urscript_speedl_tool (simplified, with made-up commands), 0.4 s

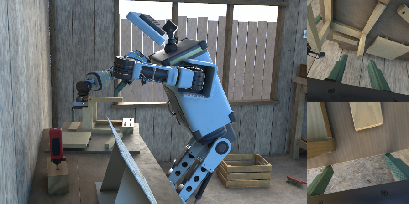R -400 587 2161, 2 98 -18, -100 1 -5, 110. L -188 364 1979, -65 76 -8, 14 2 -99, 44. Base. Camera 1405, 0 21 98, 100 -2 0

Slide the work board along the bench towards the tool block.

right: speedl(in_tool([0.062, 0.022, 0.012, 0.01, -0.01, -0.08]), a=5)
right: rq_move(0)
left: speedl(in_tool([0.000, 0.000, 0.000, 0.00, 0.00, 0.00]), a=5)
left: rq_move(152)
set_base([0.000, 0.000, 0.000])
